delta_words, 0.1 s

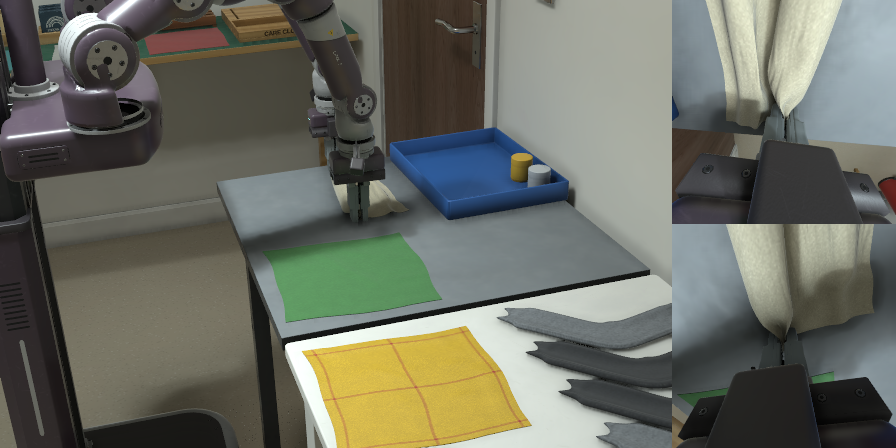R 8 750 1601, 0 100 0, 98 0 18, 8. L -37 750 1849, 1 100 0, -98 0 -18, 7. Base. Camera 766, -2 43 90, 100 5 0

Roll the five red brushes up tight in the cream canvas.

R down 1 tipaway 0 close 1 L down 1 tipaway 0 open 1 B500500500
